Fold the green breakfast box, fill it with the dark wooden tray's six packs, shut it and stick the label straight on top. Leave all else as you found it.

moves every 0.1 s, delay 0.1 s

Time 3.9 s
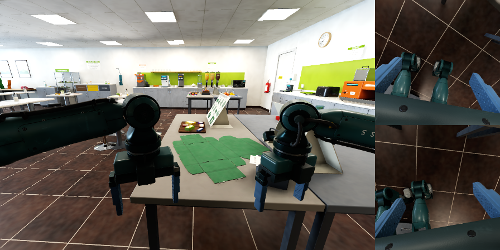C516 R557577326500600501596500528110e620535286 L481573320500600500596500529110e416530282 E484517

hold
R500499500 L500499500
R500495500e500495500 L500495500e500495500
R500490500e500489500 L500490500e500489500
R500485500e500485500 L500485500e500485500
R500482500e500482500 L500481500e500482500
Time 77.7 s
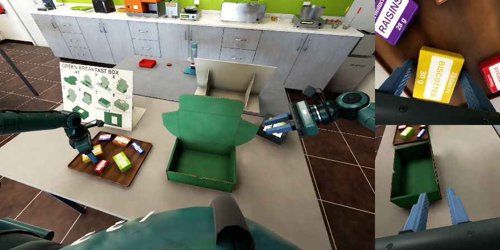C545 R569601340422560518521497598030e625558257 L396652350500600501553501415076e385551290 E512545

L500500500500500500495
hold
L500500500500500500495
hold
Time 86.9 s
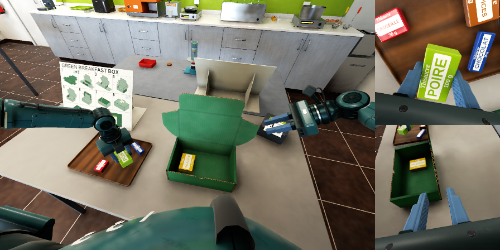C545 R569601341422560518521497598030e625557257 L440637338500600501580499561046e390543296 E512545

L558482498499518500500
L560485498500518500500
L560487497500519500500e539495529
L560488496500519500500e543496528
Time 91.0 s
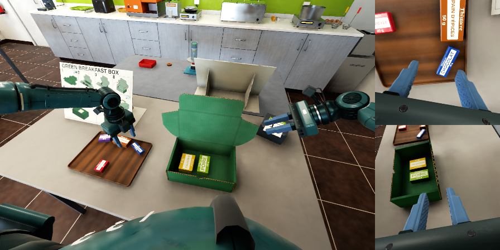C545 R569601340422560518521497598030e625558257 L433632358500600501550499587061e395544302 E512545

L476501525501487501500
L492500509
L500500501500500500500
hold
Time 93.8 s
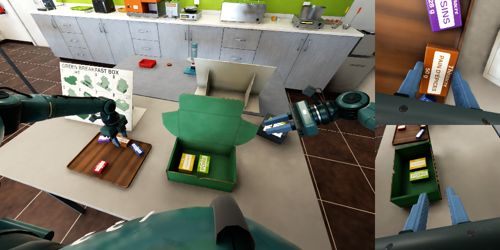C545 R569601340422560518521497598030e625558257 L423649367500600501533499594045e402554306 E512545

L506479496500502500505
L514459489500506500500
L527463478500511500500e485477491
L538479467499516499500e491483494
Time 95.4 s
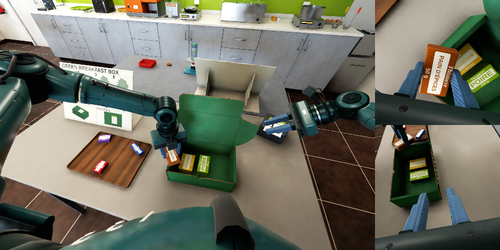C545 R569601340422560518521497598030e625558257 L493627332499600501596500529045e428542319 E512545

L558496499500520500500e553502509
L559495500500519499500e553503504
L558497499500519499500
L555500500501518499500
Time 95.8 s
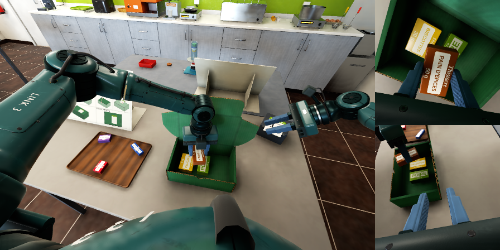C545 R569601340422560518521497598030e625558257 L519625331499600500600501499045e452543321 E512545

L543518500501514500500
L527538500501509500500
L512552500e522532491
L502554501501501499500e513531491
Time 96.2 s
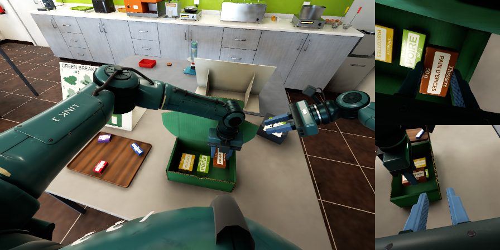C545 R569601340422560518521497598030e625557257 L536635330499600501598501481045e467554318 E512545

L498540501e508523494
L498523501500500500510
L499509501500500500509
L499503500
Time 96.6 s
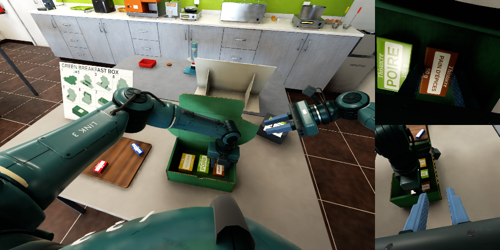C545 R569601340422560518521497598030e625557257 L536650331500600501598500480050e470561316 E512545

hold
hold
hold
hold
L500480500
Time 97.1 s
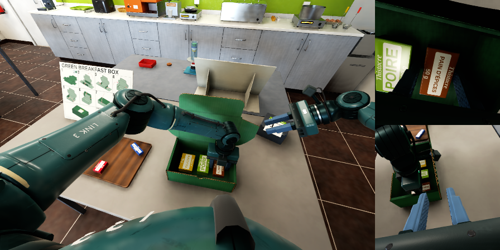C545 R569601340422560518521497598030e625557257 L536650331500600501598500480054e470561316 E512545

L500461500
L501453500
L497456500500499500500e491473507
L480467501500494500500e476474508
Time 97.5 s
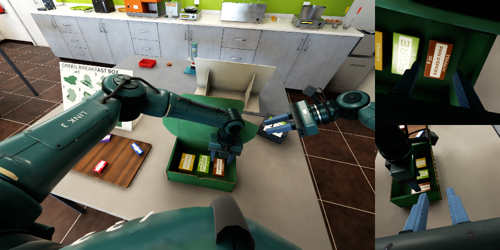C545 R569601340422560518521497598030e625558257 L535632331500600502598500481054e465550319 E512545

L461481503499489500497e460480508
L448493505499486500500
L443500505499484500500
L442503504499484500500
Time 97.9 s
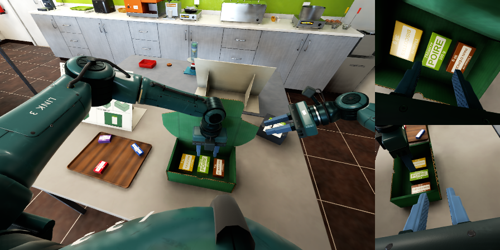C545 R569602340422560518521497598030e625558257 L515628333500600501600500500051e445545321 E512545

L443503504500484500500e450493495
L443503504500484500500e452493492
L443502505499483501497e451496488
L443502505499484500500e452498484
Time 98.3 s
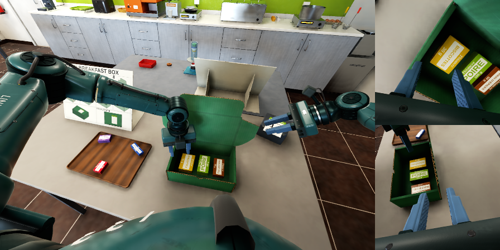C545 R569601340422560518521497598030e625558257 L489629335500600501597500525051e422542318 E512545

L442503505500484500500e452498480
Re500500501 L442503505500484501500e456498477
L444503507500484501500e460499476
L449505516500483500500e470500479
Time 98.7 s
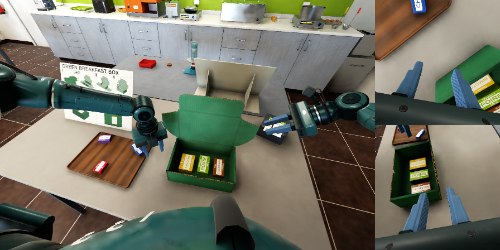C545 R569602340422560518521497598030e625557257 L464630338500600501588500548048e403542308 E512545

L454507527500482500496
L463510539500483501500
L473511544500485501500
L486507529500491500500
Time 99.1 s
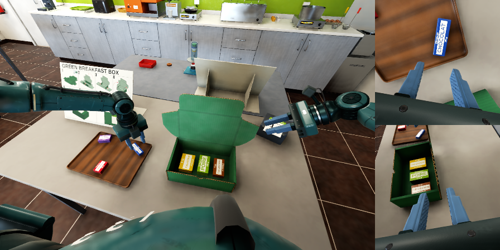C545 R569601340422560518521497598030e625557257 L448634353500600501573500569044e400544305 E512545

L496502511
L500500501
hold
L500502500
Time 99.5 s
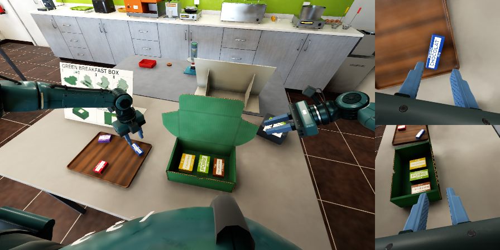C545 R569601340422560518521497598030e625557257 L446634356500600501571499570044e400545306 E512545

L496514501
L492526501500499500500
L492532500e507512504
L495532501
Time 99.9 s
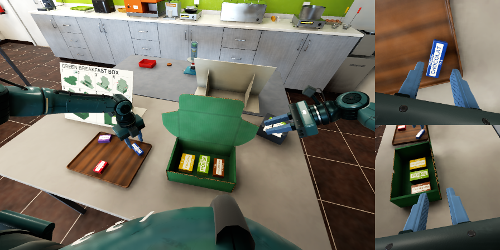C545 R569602340422560518521497598030e625557257 L444644356500600501570500571044e402549307 E512545

L498525500
L500516500
L500507500
hold
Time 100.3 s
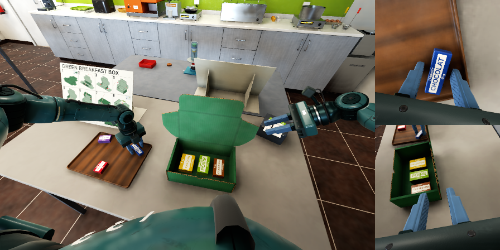C545 R569602340422560518521497598030e625558257 L444652356500600501570499571044e404553308 E512545

L500500500
L500500500500500500495
hold
L500500500
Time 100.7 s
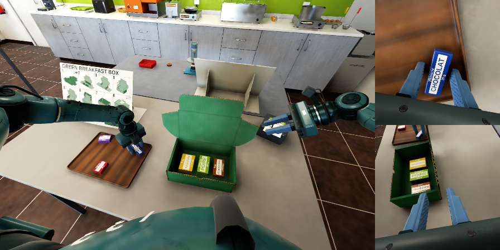C545 R569602340422560518521497598030e625558257 L443652356500600501570499571039e404553308 E512545

L500500500500500500495
hold
L500500500500500500495
hold
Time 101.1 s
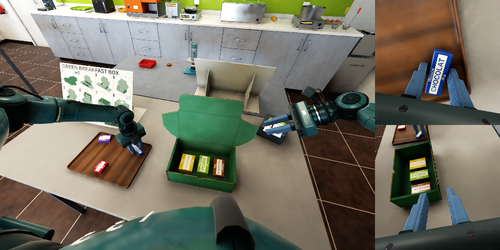C545 R569602340422560518521497598030e625558257 L444652356500600501570499571029e404553308 E512545

L500500500500500500495
hold
L500500500500500500495
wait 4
L504477495500502500505
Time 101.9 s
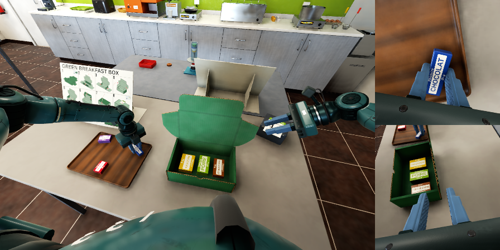C545 R569602340422560518521497598030e625558257 L444652356500600501570499571026e404553308 E512545

L511456488500505500500
L521459475500509500500
L531473463500514500500e494482497
L540479463499516500500
